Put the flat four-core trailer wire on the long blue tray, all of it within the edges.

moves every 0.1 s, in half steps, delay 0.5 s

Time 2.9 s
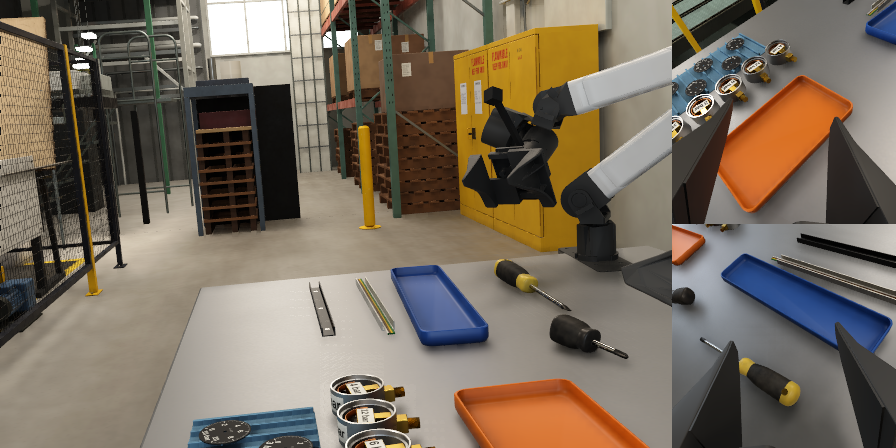C509 R557528515441541431424500565075 L550535373422534552561530573075

hold
R496500501506496505500 L496500507495504504500
R487502504512490511500 L489500518485510507500
R471502509524480524500 L481500533473518514500
R458502515536470537500 L473498550461528522500
R450502520546462547500 L464498561452534529500
R444508523549458550500 L460500569447540533500
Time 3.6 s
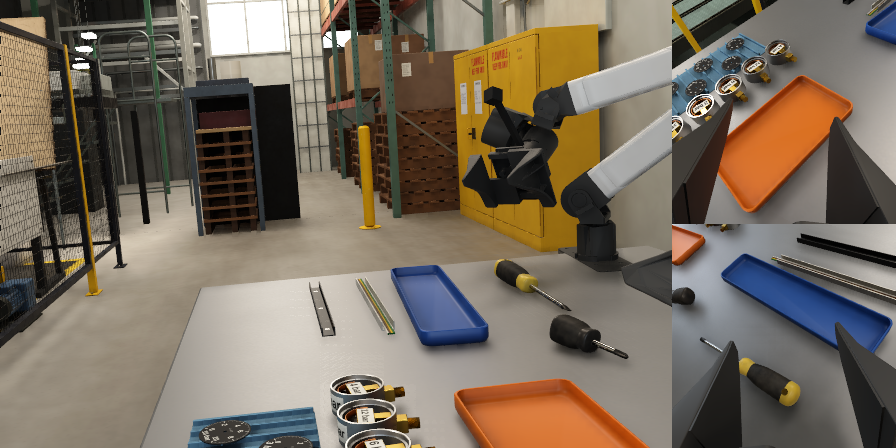C509 R557528515441541431424500565075 L550535373422534552562531573075

R441512524547454551500 L461502572448542535500
R437518526547454551500 L460506575450544536500
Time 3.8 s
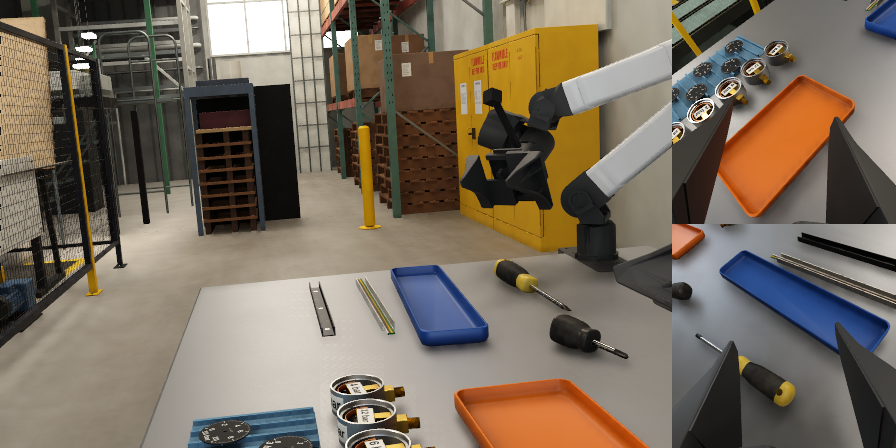C509 R556529516442541430422495562075 L549535375423536553564536568075

R435518526545454551500 L461510577452544535500
R432520525545452553500 L460512581452546535500
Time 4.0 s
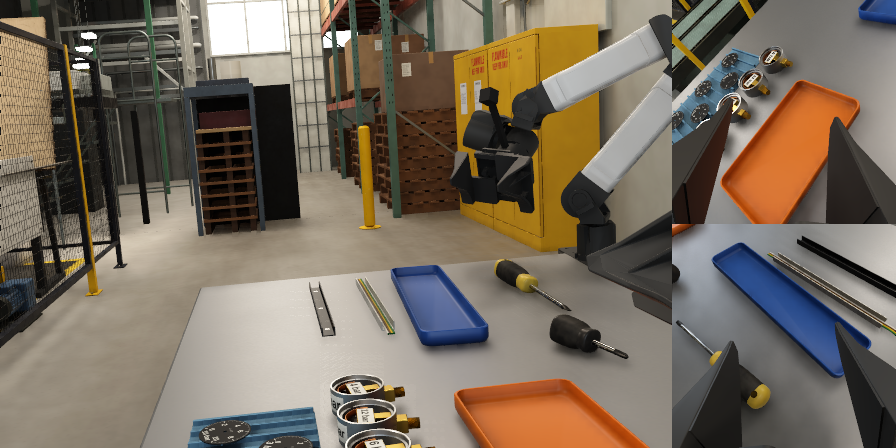C509 R551529517444542429417477551075 L546535380426538556567551554075

R432524525543450552500 L455508580451546540500
R438524523540450550495 L447502575453548546495
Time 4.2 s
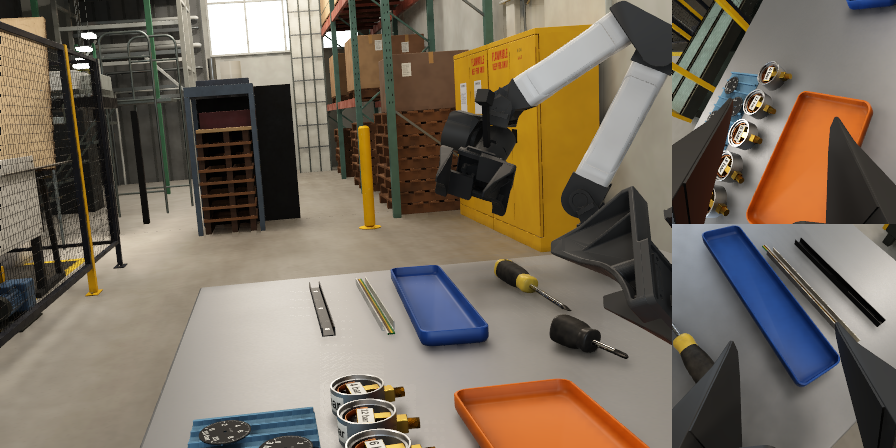C509 R544530520448545427418451529075 L541535388431540560565571527075

R442526522540450549500 L440504571454550547500
R443526519538450549491 L444512569456550547491
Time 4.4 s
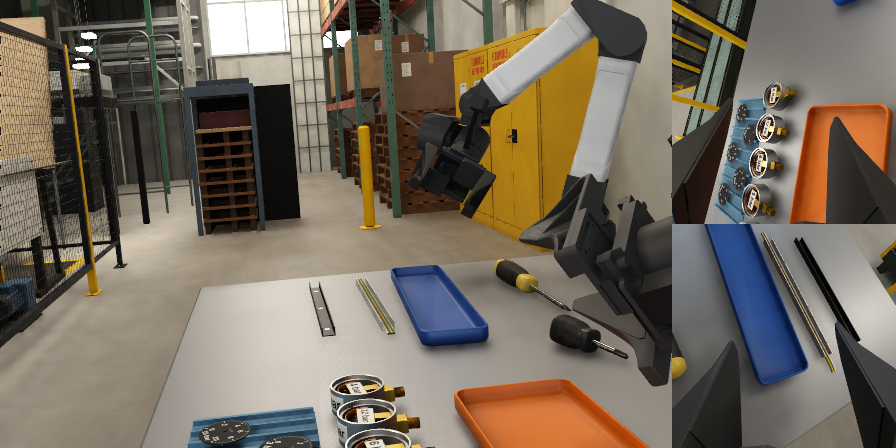C509 R538532522451546426425434508075 L537536395436542564559580506075

R445528519536448550500 L448518570458552546500
R447528518534446548489 L448518568460554546489
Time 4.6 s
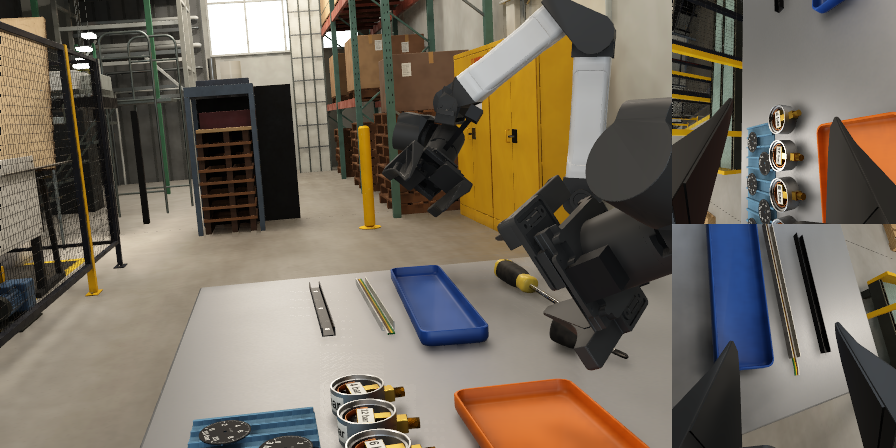C509 R533533524453548426436424491075 L535538402441545567553584490075

R450528515534446548500 L447518566464554546500
R452528513532446549490 L451518567466554548490
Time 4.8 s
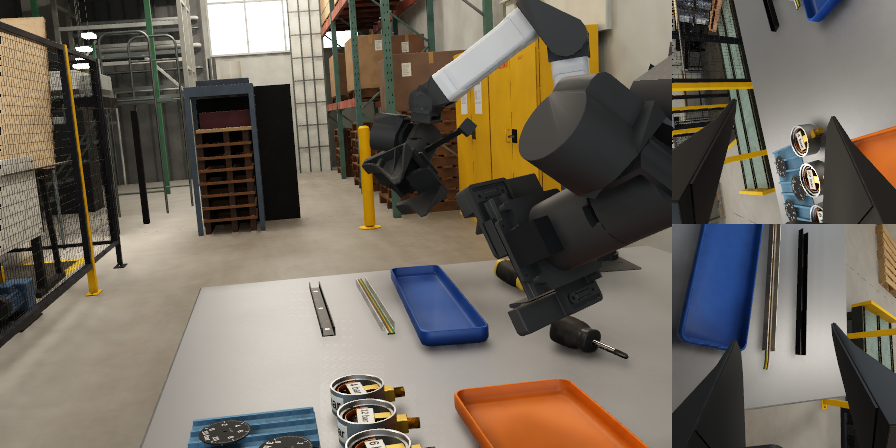C509 R525536527458550425459415467070 L529539411447547570531588464070

R457532509530446550500 L462522566468556547500
R460536506530444550493 L469526564470556545493
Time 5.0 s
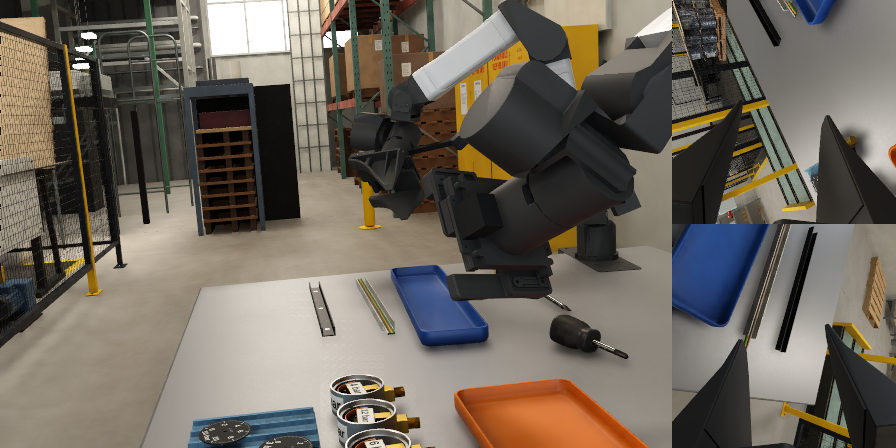C509 R521537528460552424475414454061 L526540416452550572515586451061

R465538502528444550500 L474528560471556542500
R468538499526444551497 L475530556474558544497
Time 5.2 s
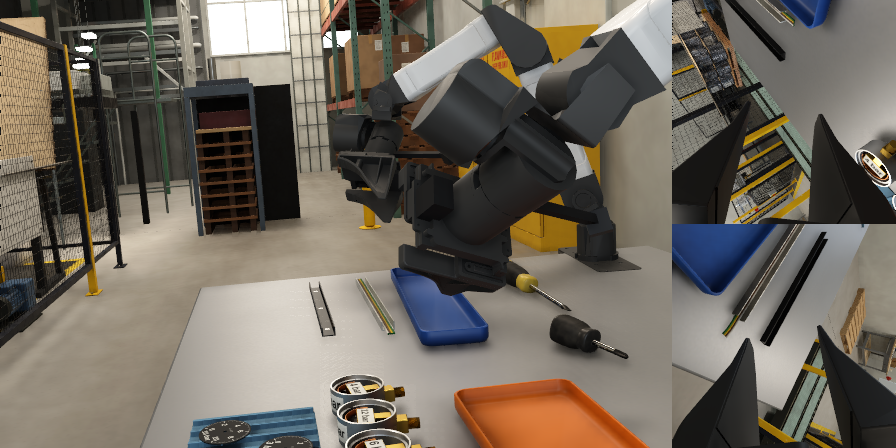C509 R516540530465554423499418443050 L522542423458552574492579440050

R475538495525442549500 L478534551474560546500
R481538491523442549500 L485536546476560545500
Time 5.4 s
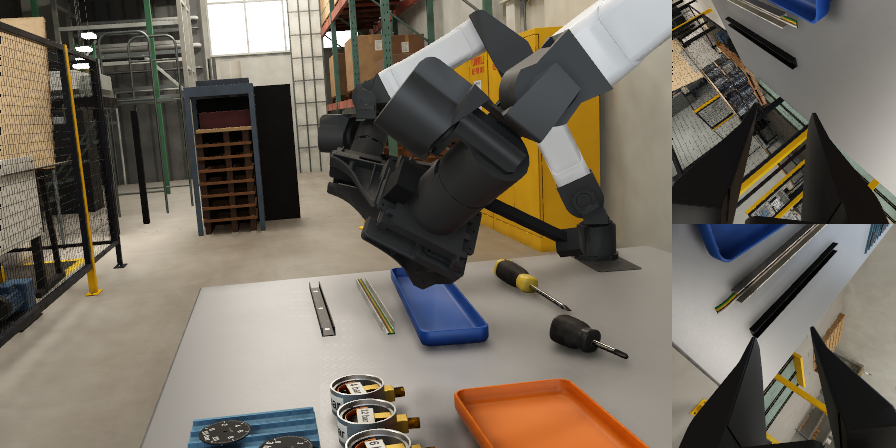C509 R511542531469556423525427437040 L518544429463554576467569435040

R486538488521442548500 L489536539477558542500
R493538485520446544500 L489536533481556541500
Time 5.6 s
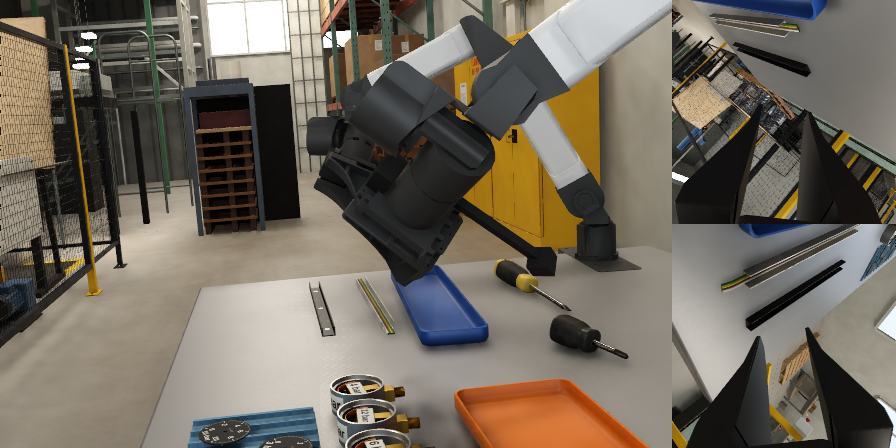C509 R507545532473558423549440437033 L515546435470556577445556438033

R500536485515454537500 L491532524485546534500
R507534488511466524500 L495526516489534524500
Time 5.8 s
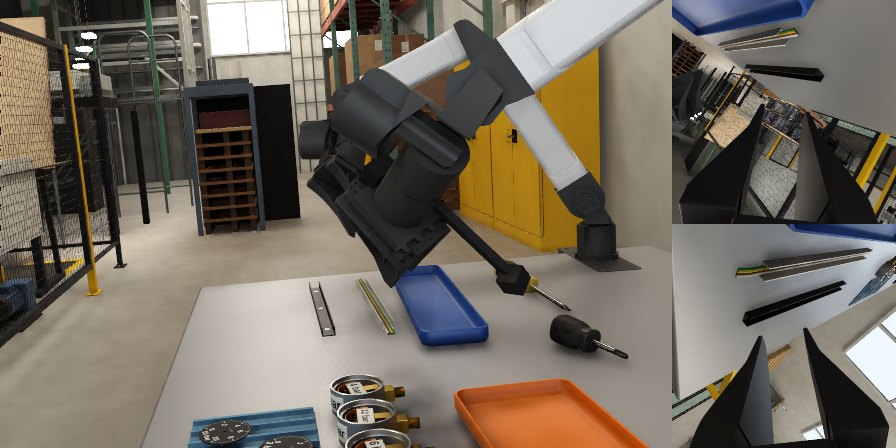C509 R504549532478560423574460447030 L513549441478559578421536450030

R506524492508480512500 L498518507492520515500
R505514494504490505500
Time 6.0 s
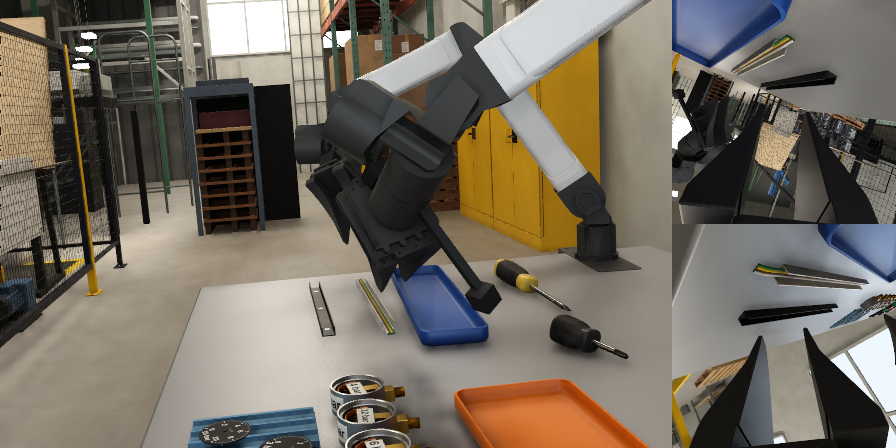C509 R503551531481562424586473457030 L512551445483561577411524461030

R503510497
hold
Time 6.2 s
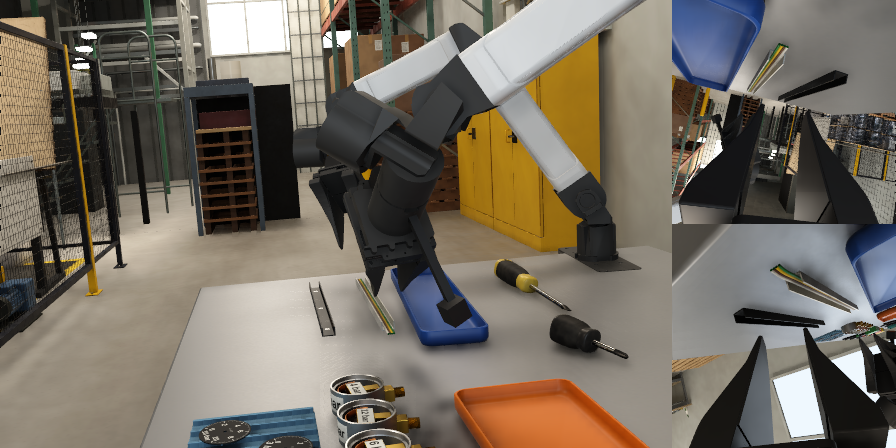C509 R501554530484564425595491472030 L511554447488563577403509478030

R501508498502498499492 L501508502498502499492
R505506494502498501500 L500510513
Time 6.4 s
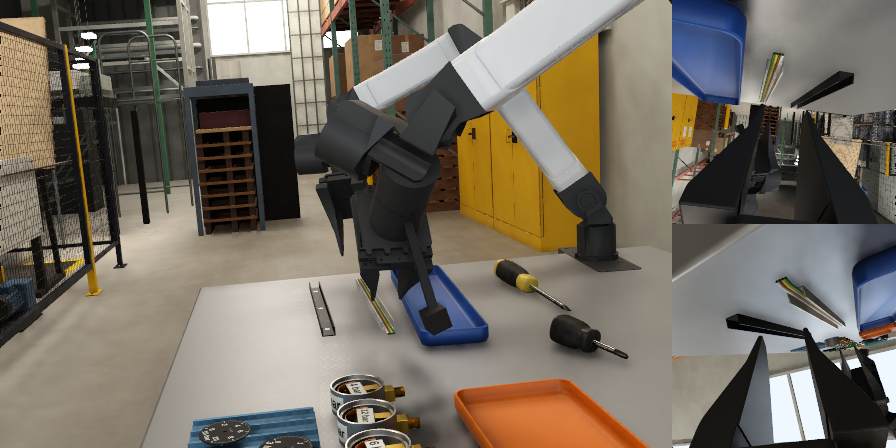C509 R502556529487565425598498481030 L511556449491564576401501487030

R507504489502498506500 L498512528497500497500
R510510486500496508500 L501524539496498493500
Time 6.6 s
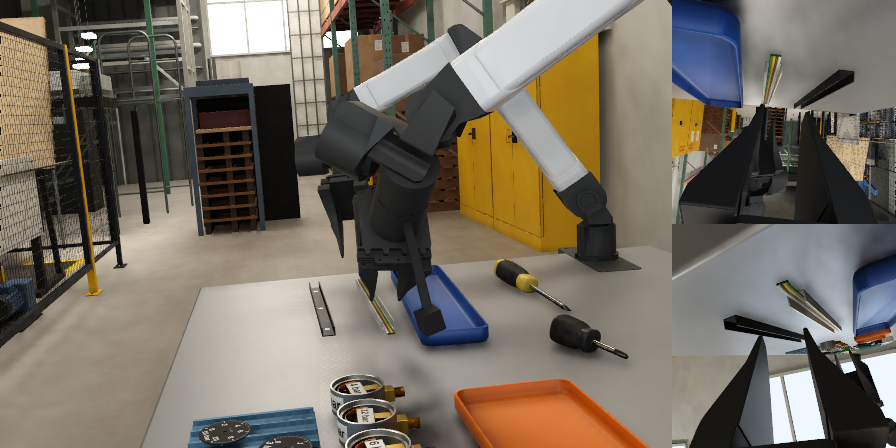C509 R502556528487565425599500483030 L511556449491564576401499489030

R509516483500494513500 L503538543494500487500
R506522486497494511500 L506546534494500487500
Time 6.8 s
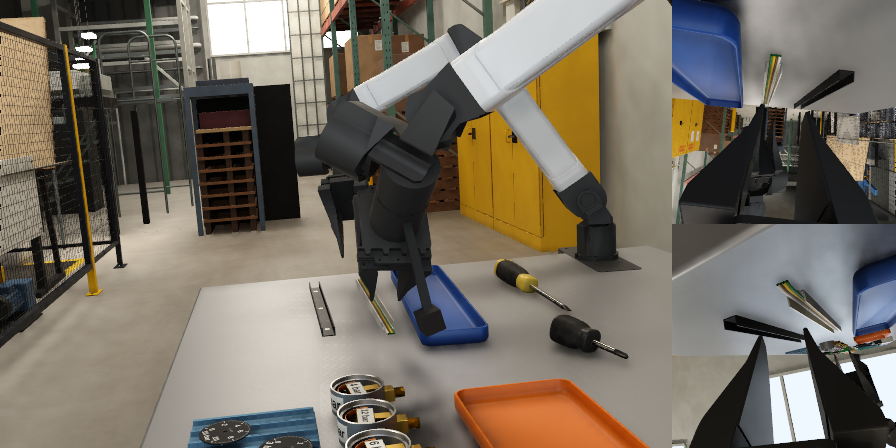C509 R502557528487565425599500483026 L511556449491564576401499489030

R505528488498494507500 L505548517497500490500
R502524493 L504540507
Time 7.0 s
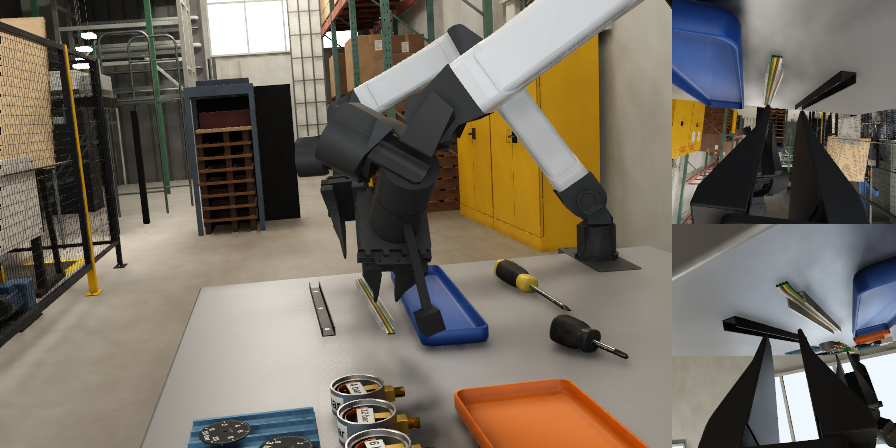C509 R502557528487565425599500483022 L511557450492565576401500490022

R501522496498498501500 L504536505
R505522494 L504534501
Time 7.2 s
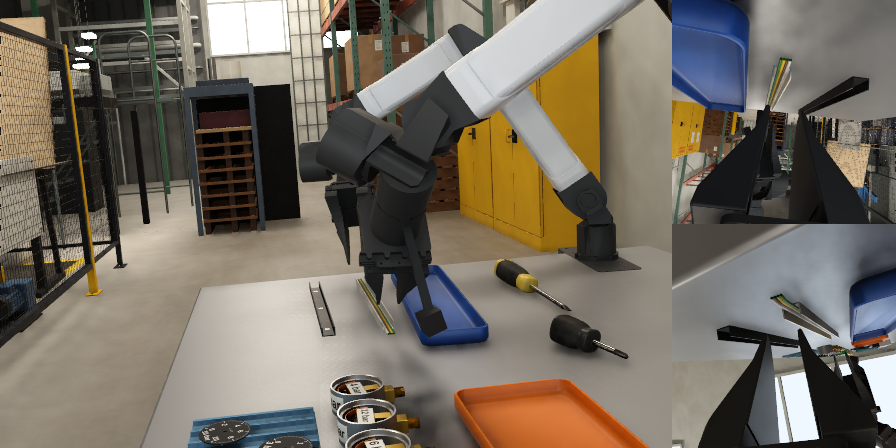C509 R504561526487565425599502485022 L512560455495566575401505490022

R504524493 L506534498
R505524494 L508532500
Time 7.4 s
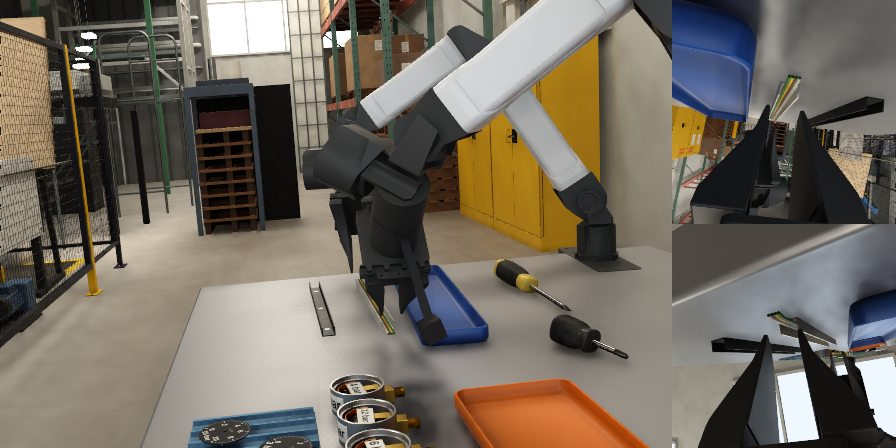C509 R504563526487564424599503486022 L513563456498567574401508490022

R503522497 L506528500
R503522497 L504526499
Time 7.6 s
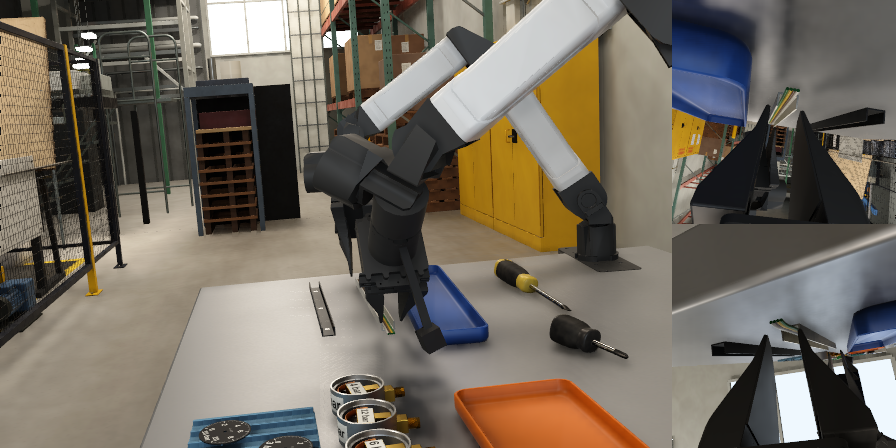C509 R504564526486564424599505487022 L512565457497567574401507490022

R504526493498498499478 L502530499497500497478
L502532499
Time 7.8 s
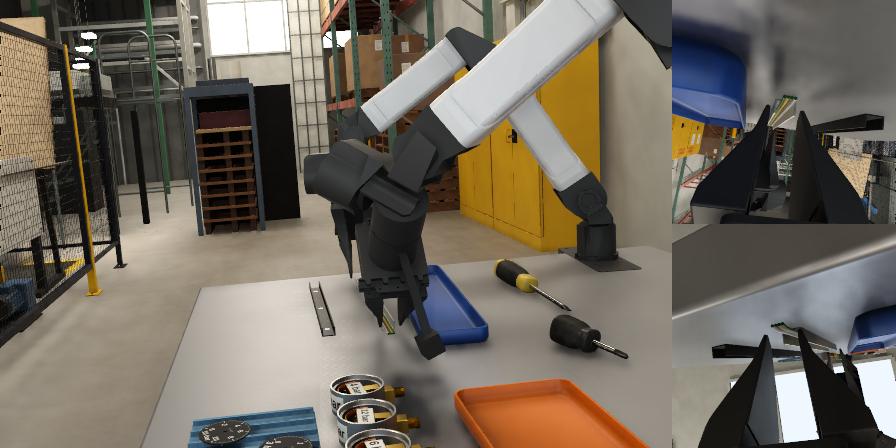C509 R504565526486564424599505487022 L512567457497567574401507490022

R505528496
L501532498497498497500
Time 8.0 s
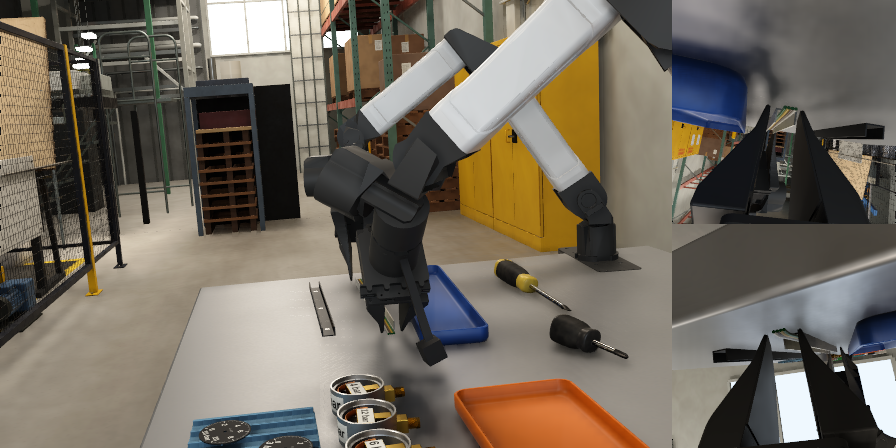C509 R504566526486564424599505487022 L513568457498567574401508490022

hold
hold
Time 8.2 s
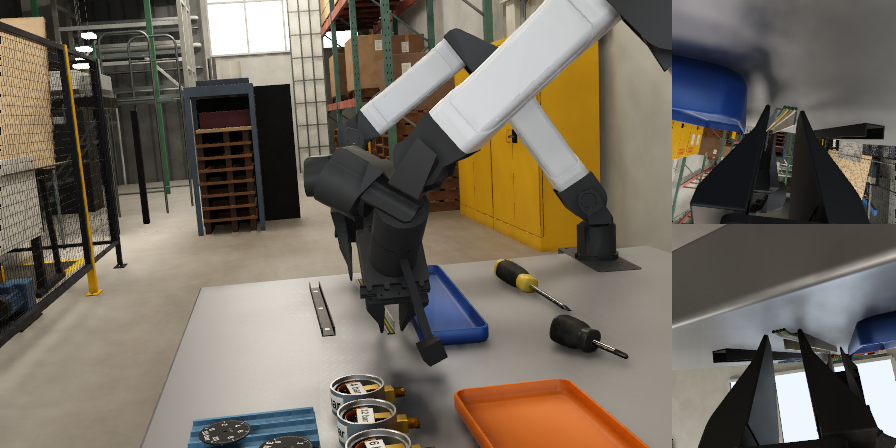C509 R504566526486564424599506487018 L513568457498567574401508490021

hold
hold
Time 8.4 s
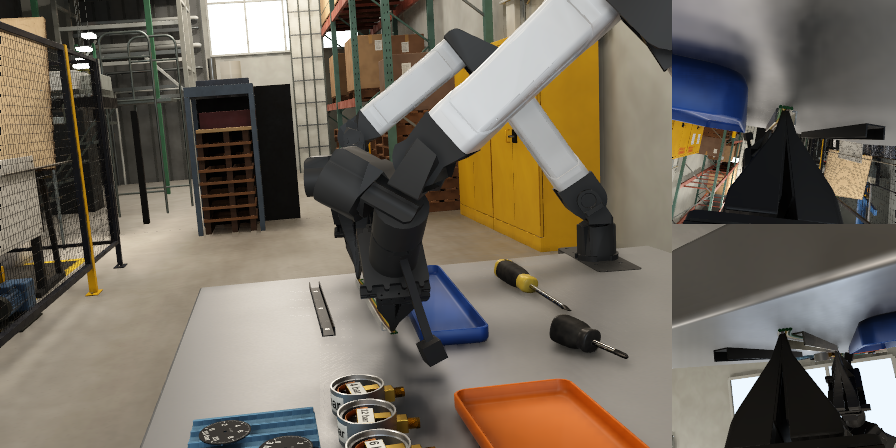C509 R504566526486563424599506486000 L513568457498567574401508490000

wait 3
R506514494 L501516498
R508498493 L502498499499500498500
R512470490497498497500 L502470501
R513440488495498497500 L505438503502500499500
R510412486493498504500 L505408503507500502500
R510396484492496509500 L513392502509502503500
R529398479492494509500 L526394496512504505500
R546416473494494508500 L540410486512506505500
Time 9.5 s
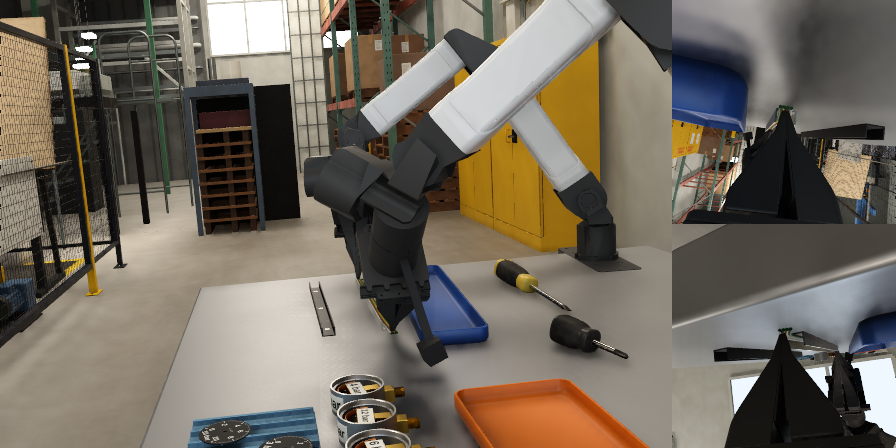C509 R504566526486563424599506486000 L512568457498567574401508489000

R564450470 L551444474509508503500
R579488470499496502500 L559484467504506501500
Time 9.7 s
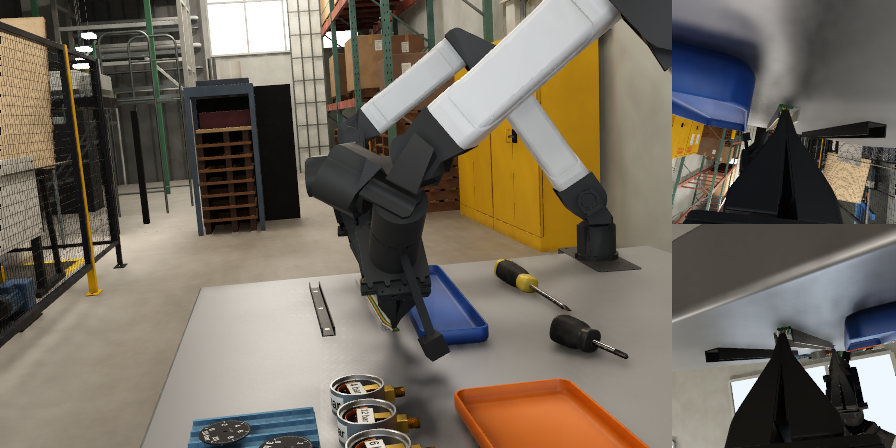C509 R506562525489562423599501486000 L513564456499567574401510489000

R577522472502496499500 L558520465499506498500
R562540477504496501500 L548538473498506499500
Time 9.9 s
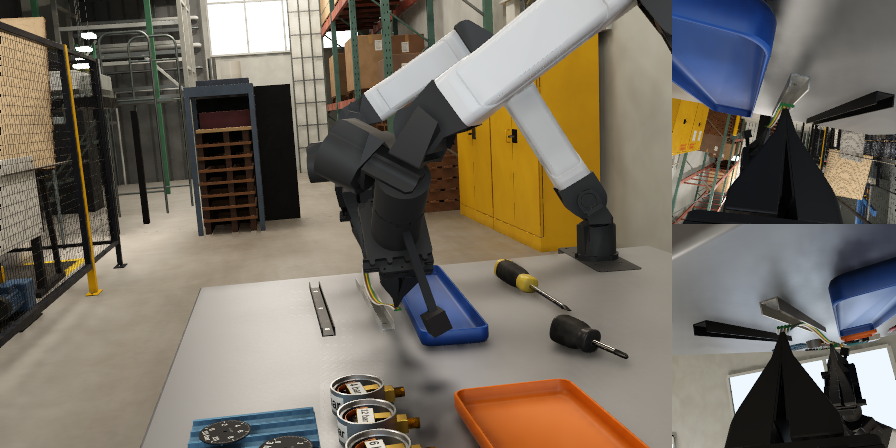C509 R508555524489561421599502487000 L514558456499566575401510490000

R538542486 L528538483499504502500
R519532494505500503500 L513526494499502504500
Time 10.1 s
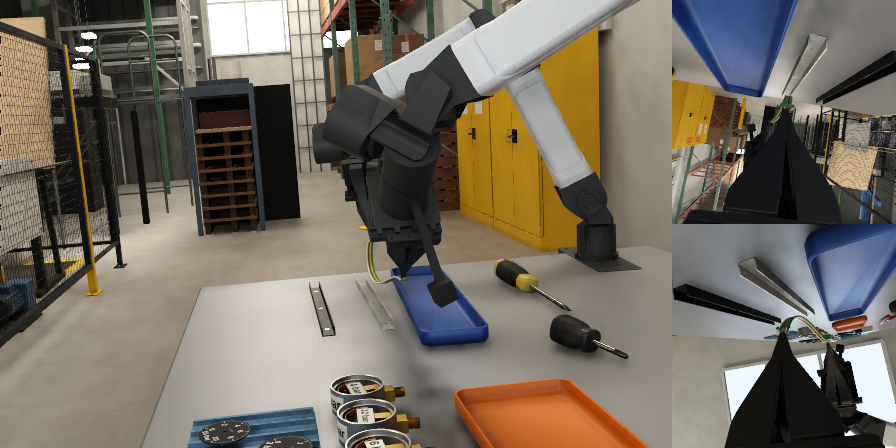C509 R511547522488559420599504489000 L517549456499563578401508492000

R508518498 L501510498
hold
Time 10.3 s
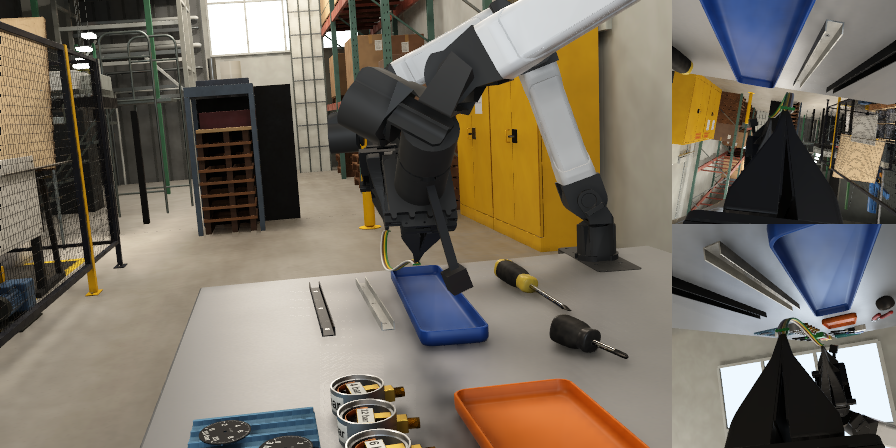C509 R518545520489559420599505490000 L522547453500562579400507495000

hold
hold
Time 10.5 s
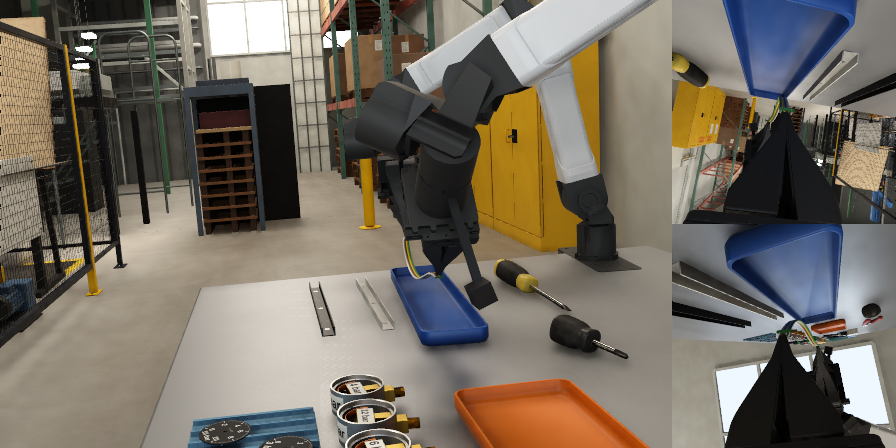C509 R526551517491560421600504491000 L528553450503563577401509497000

R506522500504500499500 L503524495497500503500
R509546501507500496500 L505548494492502502500
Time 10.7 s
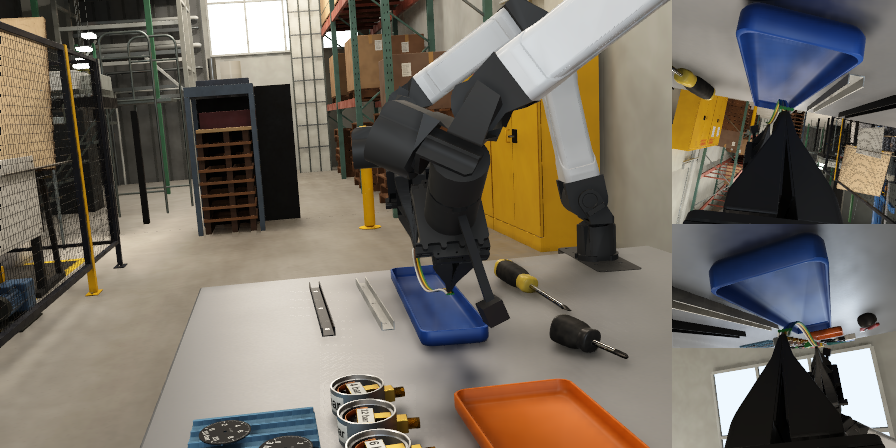C509 R527554516490561421600504491000 L530556449504564577401510497000

R509554501509500495500 L503560491492502500500
R505554503510500497500 L500558494492502502500
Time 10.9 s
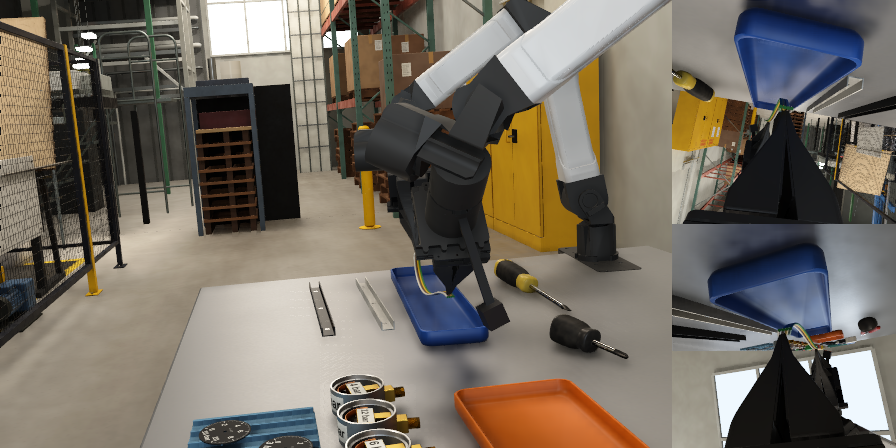C509 R527554516490561421600504491000 L529556449503564577400509497000

R505548503 L503552495492502502500
R507540502505500496500 L503542495
R506528500505500496500 L503530495
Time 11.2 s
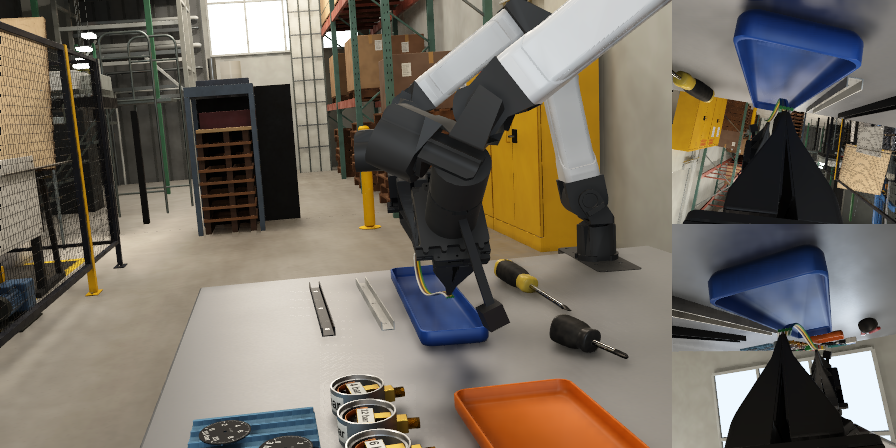C509 R527555516490561421599505491000 L530557449503564577400509497000

hold
R509516501
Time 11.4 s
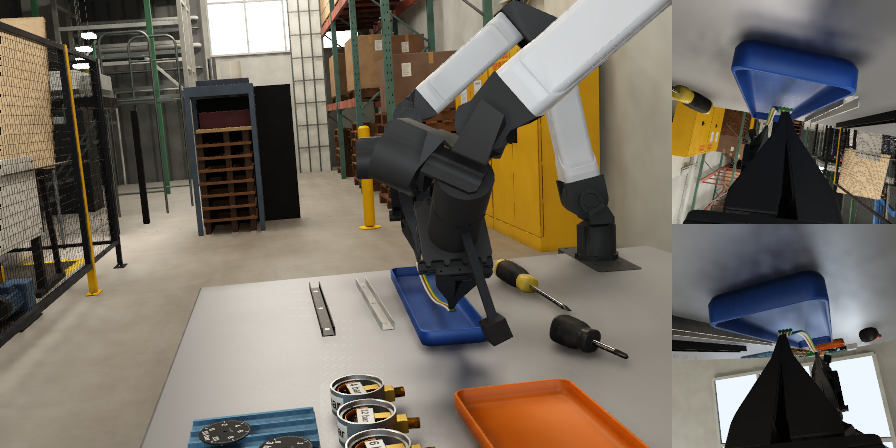C509 R528561517490564423600504491000 L530562448503566575400508497000

hold
R511518503505500494520 L501514498496500499520
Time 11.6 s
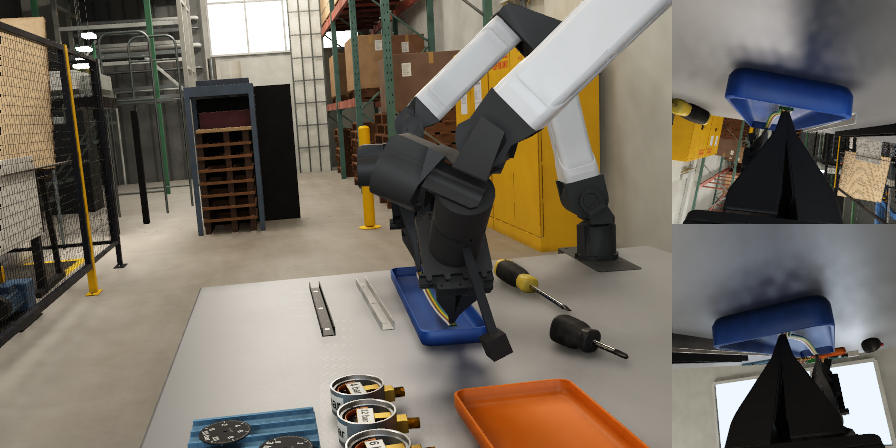C509 R528563517490564424600505491000 L530565448503567574400508497000

hold
hold
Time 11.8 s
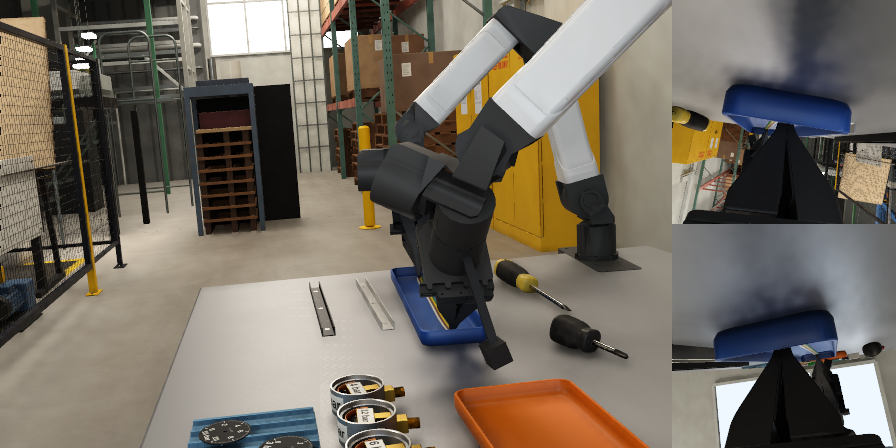C509 R528565517490565424599505491000 L530567448503567574400508497000

hold
R511514503 L501512496
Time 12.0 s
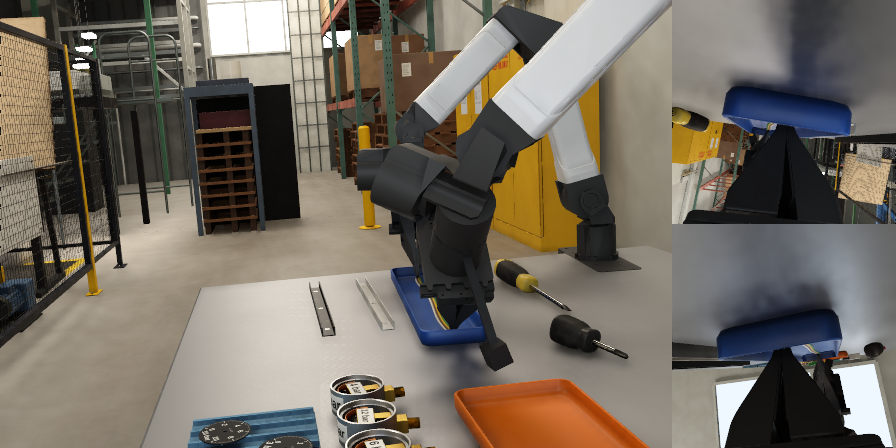C509 R527565517490565424599506491000 L530567448503567574400507497000

R511504501 L503502495
R511488501503500495500 L503488497498500501500
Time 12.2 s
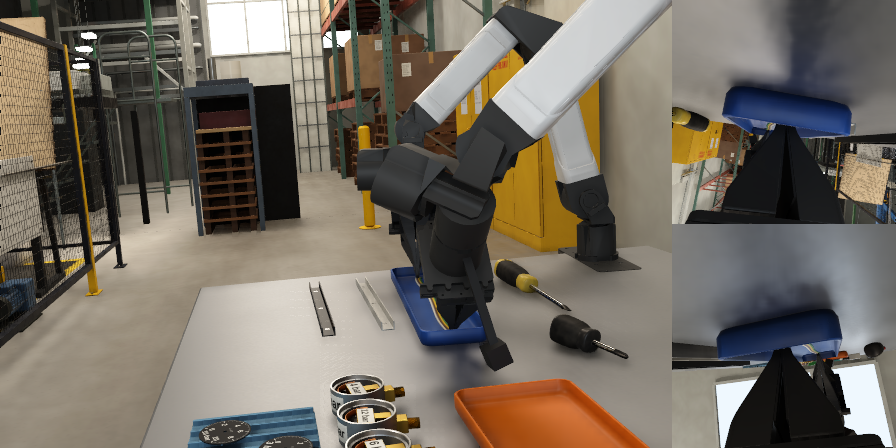C509 R527565517489565424599506491007 L530567448503567574400508497009

R509460503501500496500 L504460493
R504428507500500500512 L503428489501500502512
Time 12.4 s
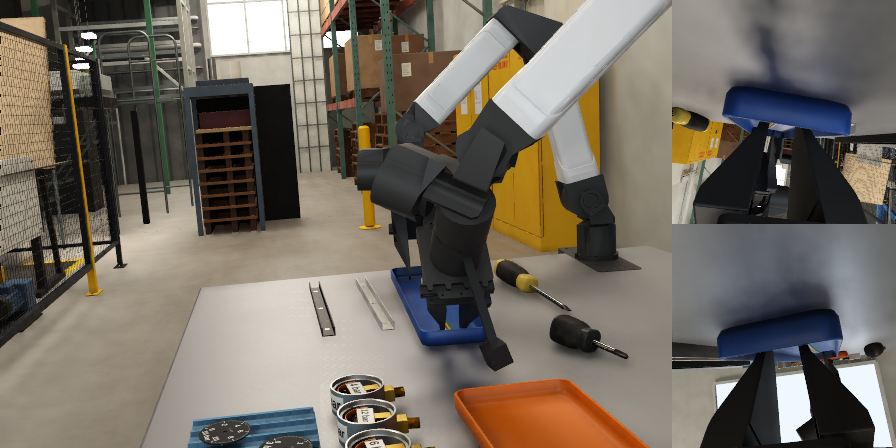C509 R527565517489565424599506491020 L530567448503567574400508497020

R497402509498498507500 L497402484506500505500
R496394516497500509540 L494392475508500506540
R501402518496500507500 L501398468508500506537
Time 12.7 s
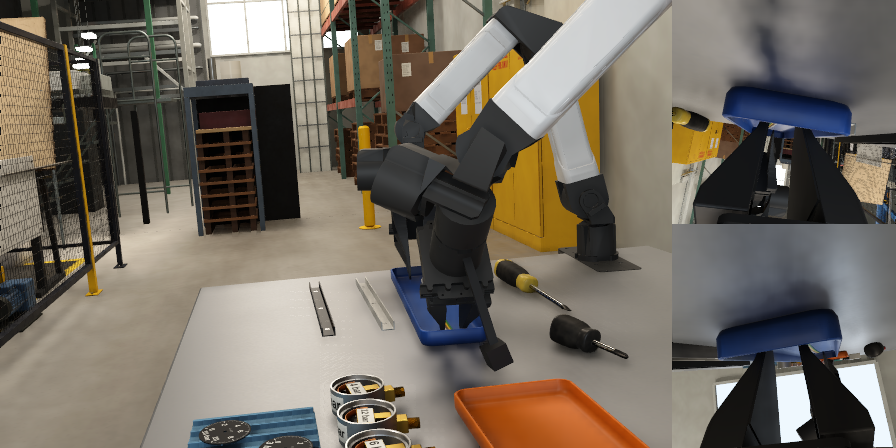C509 R527565516490565424599505491020 L530567448503567574400507497020

R505416517495500506521 L507414467507500504521
R504434513495500506500 L508434472
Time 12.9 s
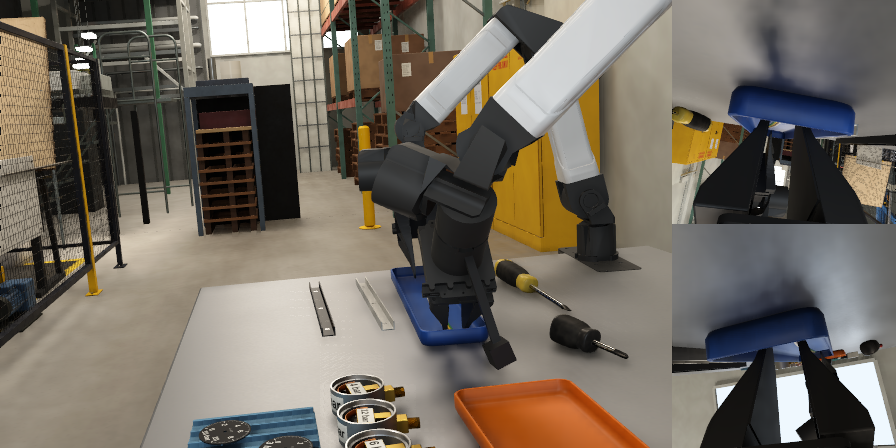C509 R530563517492565424600501491020 L531566447504568574400509497020

R501452510 L505452482505500503500
R500468506 L501466491
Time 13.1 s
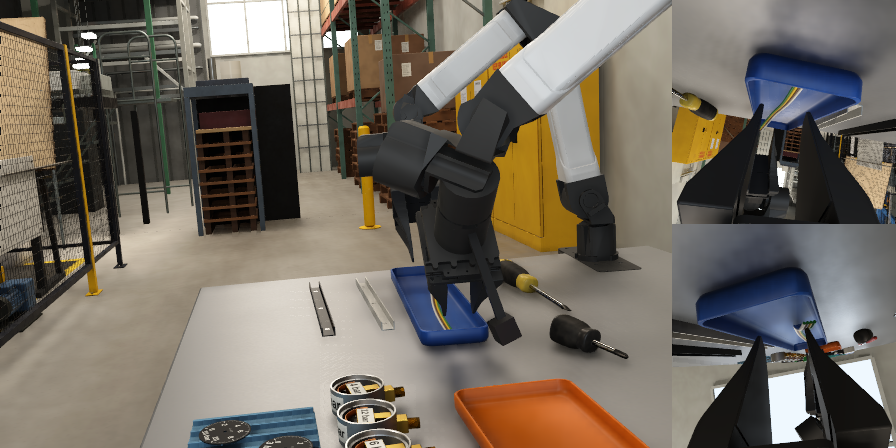C509 R530555517493564424600502492032 L531558446504567574400509497032

hold
hold
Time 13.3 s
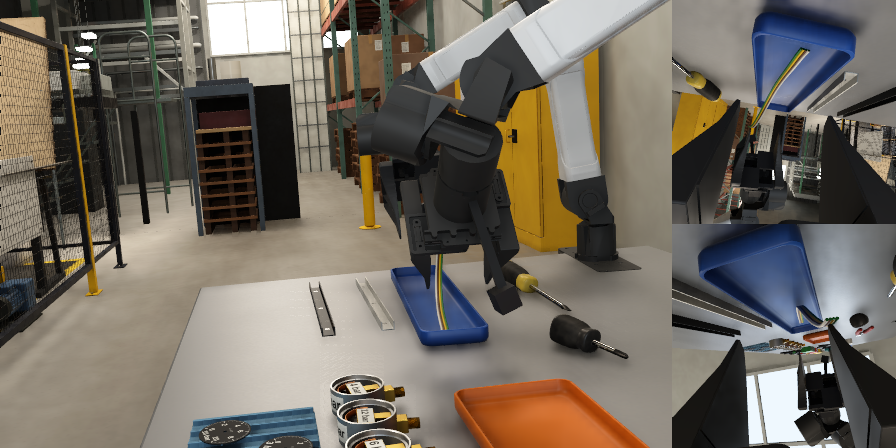C509 R530546519492564423600503492069 L531549443503566575400508497069

hold
hold
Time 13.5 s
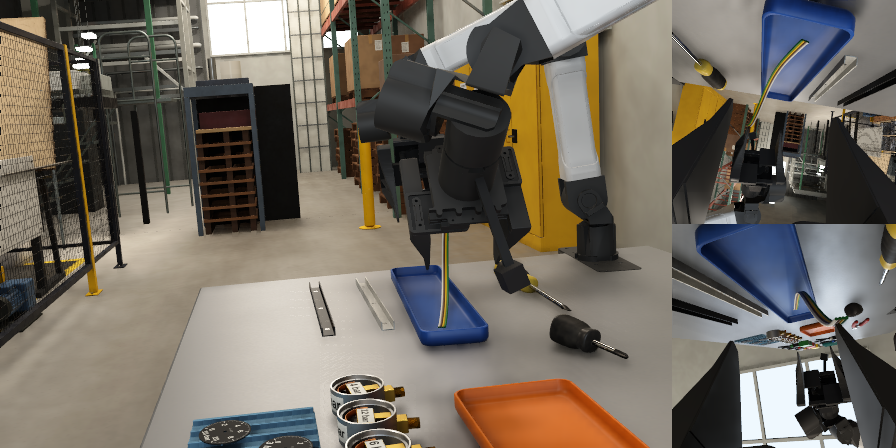C509 R531541520492563423600503492075 L532544439503565576400509497075

hold
hold
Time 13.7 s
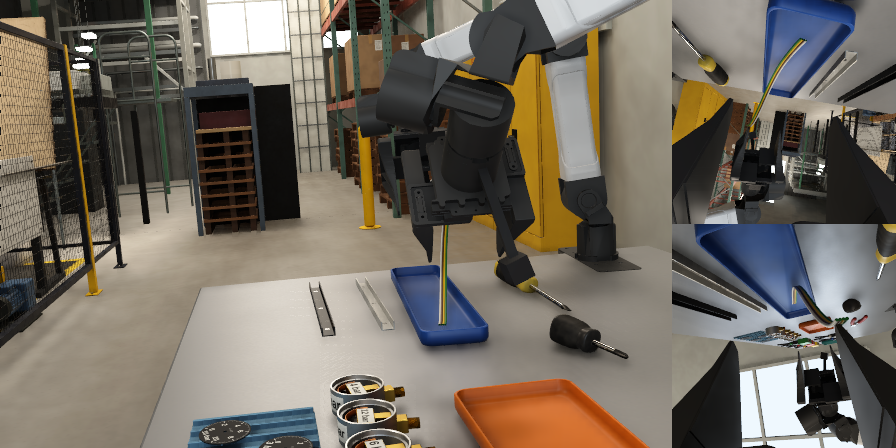C509 R531539521492563423600503492075 L533542438503565576400509496075

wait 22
L496496516502508501460
L494510535500516500460
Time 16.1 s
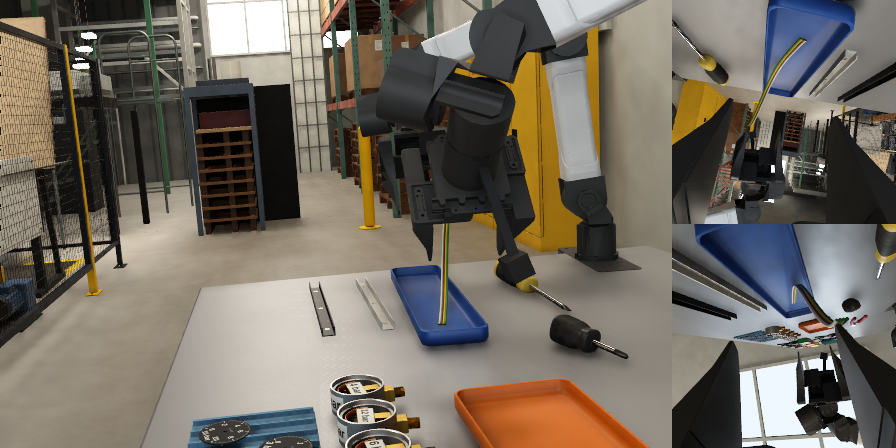C509 R531539521492563423600503492075 L533542438503565576400509496075

L486526558498518501460
L485540576498518501480
L482552579497518503500
L479562575497520505500
L481574568499522504500
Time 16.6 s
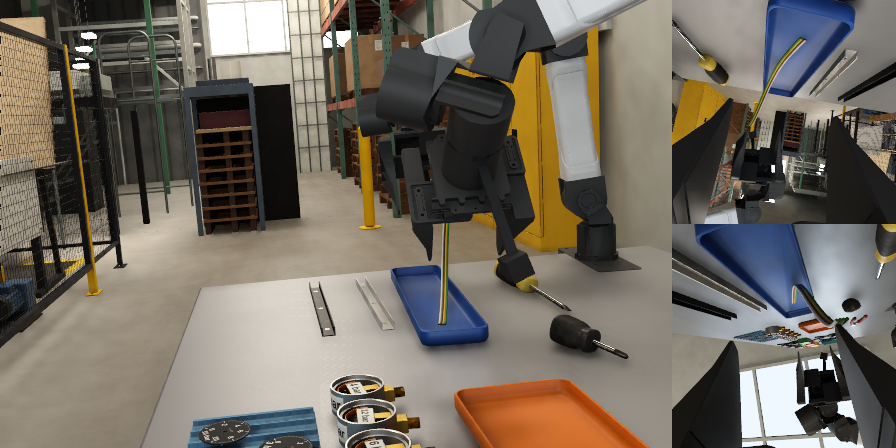C509 R531539521492563423600503492075 L533542439504565576400509498068

L486580558499520504500
L495570539498512501500
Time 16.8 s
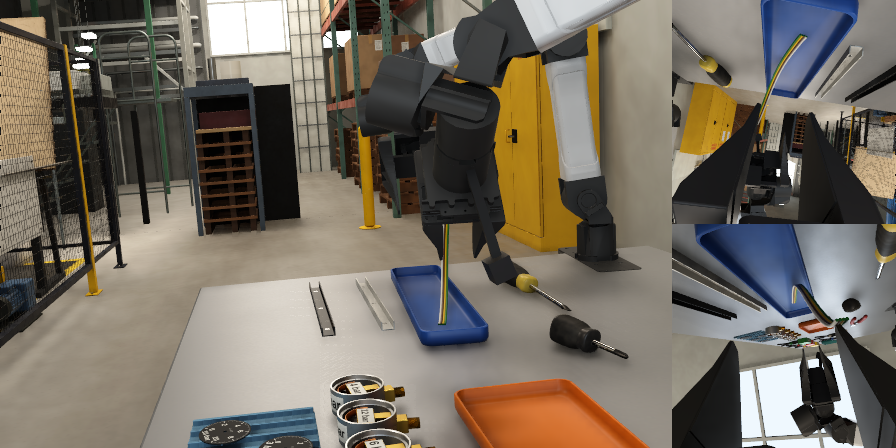C509 R531539521492563423600503492075 L531545446509565575400508505026

L502554520497504497500
L500536508
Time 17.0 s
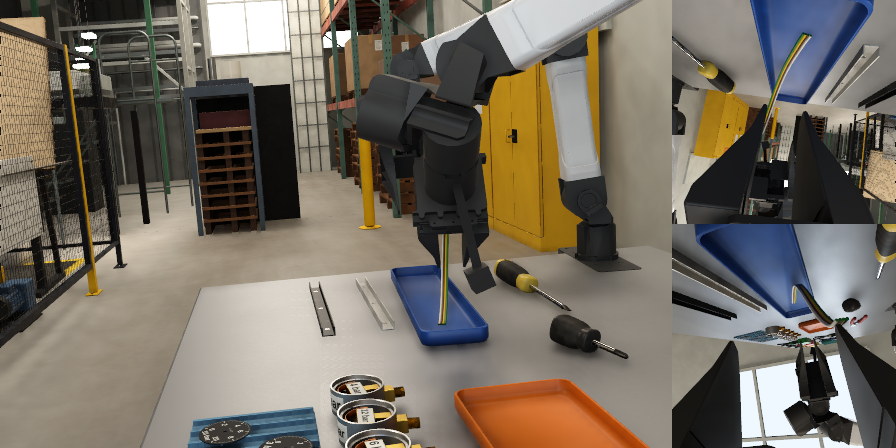C509 R531539521492563423600503492075 L530550453514566574401508511026

L499532502
L502532499
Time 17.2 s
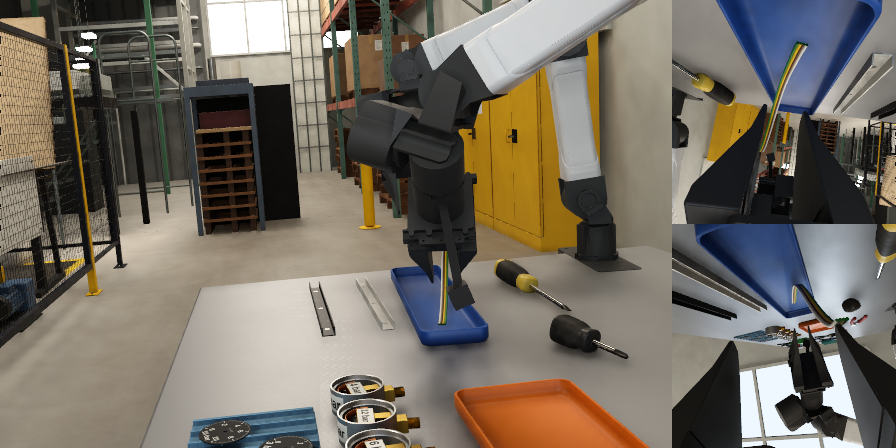C509 R531539521492563423600503492075 L529555458518566573402508517026

L506532498
L507530496
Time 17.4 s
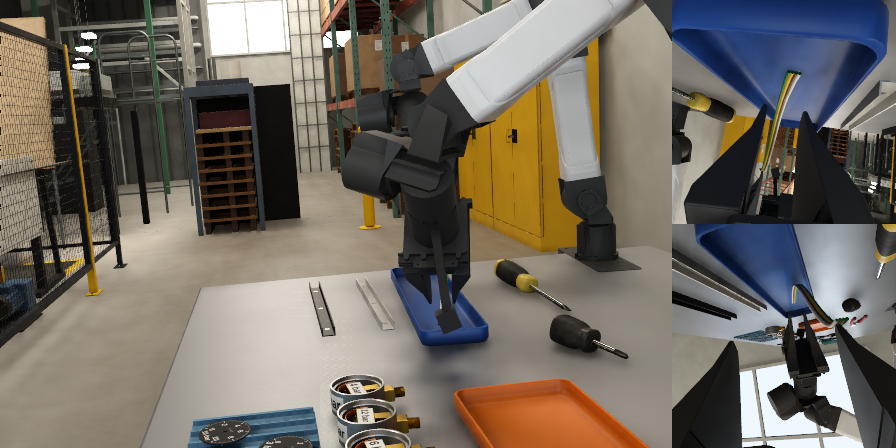C509 R531539521492563423600503492075 L530562462522566572403509521026

L507528496
hold
